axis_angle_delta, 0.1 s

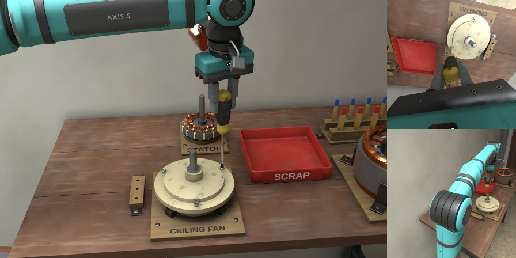R 671 329 230, -3 5 -100, -73 -68 -1, 31. Camera 841 -394 639, -26 80 -53, 95 30 -3

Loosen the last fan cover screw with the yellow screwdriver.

position: 0.0 0.0 -0.1; rotation: -0.02 0.02 1.00 34.0; gripper: 2.2
